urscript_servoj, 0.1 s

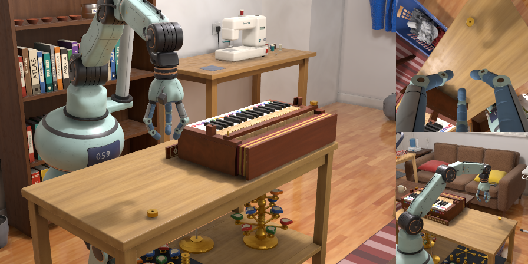R joints 19 35 59 4 76 150, 569 -188 181, -1 0 -100, -98 -19 0, 39, tips 0 -27 146, 24 13 147, -24 14 147. Torso joints 162. Base. Camera 1548 -1103 602, -66 69 -30, 73 69 -1
servoj([0.3247, 0.6070, 1.0351, 0.0661, 1.3216, 2.6144])
rq_move(185)
set_thumb([0.000, -0.027, 0.146])
set_index([0.024, 0.013, 0.147])
set_middle([-0.024, 0.014, 0.147])
set_torso([0.162])
set_base([0.000, 0.000, 0.0000])

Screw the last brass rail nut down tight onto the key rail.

servoj([0.3238, 0.6065, 1.0358, 0.0655, 1.3213, 2.6154])
rq_move(186)
set_index([0.023, 0.014, 0.147])
set_base([0.000, -0.029, 0.0001])
